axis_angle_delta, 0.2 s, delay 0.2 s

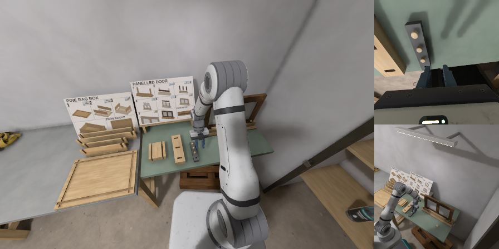R 448 95 81, -36 -13 -92, 24 -97 4, 28. Base. Camera 3 155 766, 68 4 -73, 6 -100 0

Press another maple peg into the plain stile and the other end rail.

position: -1.4 3.2 0.2; rotation: 0.12 0.99 0.11 5.9
base: 0.0 0.0 0.0
